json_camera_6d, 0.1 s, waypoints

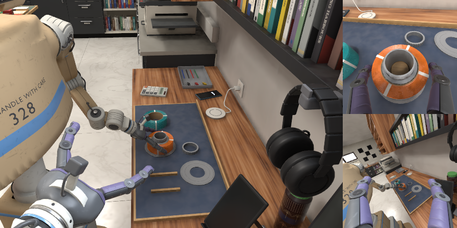R -105 63 490, 30 -46 84, 86 50 -4, 126, tips 0 -74 146, 0 74 147. L -54 119 1277, 73 41 55, 31 52 -80, 126, tips 0 75 146, 0 -74 147. Base. Camera 850, 1 -84 -54
{"right": {"position": [-0.105, 0.063, 0.490], "rotation": [0.404, -0.735, -0.545, 0.864, 0.502, -0.037], "gripper": 0.126, "thumb": [0.000, -0.074, 0.146], "index": [0.000, 0.074, 0.147]}, "left": {"position": [-0.054, 0.119, 1.277], "rotation": [0.610, -0.749, -0.258, 0.306, 0.523, -0.795], "gripper": 0.126, "thumb": [0.000, 0.075, 0.146], "index": [0.000, -0.074, 0.147]}, "base": [0.000, 0.000, 0.000]}

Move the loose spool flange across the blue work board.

{"right": {"position": [-0.105, 0.063, 0.489], "rotation": [0.403, -0.735, -0.545, 0.864, 0.502, -0.038], "gripper": 0.126, "thumb": [0.000, -0.074, 0.146], "index": [0.000, 0.074, 0.147]}, "left": {"position": [-0.054, 0.117, 1.276], "rotation": [0.610, -0.751, -0.252, 0.313, 0.521, -0.794], "gripper": 0.125, "thumb": [0.000, 0.069, 0.146], "index": [0.000, -0.068, 0.147]}, "base": [0.000, -0.001, -0.001]}
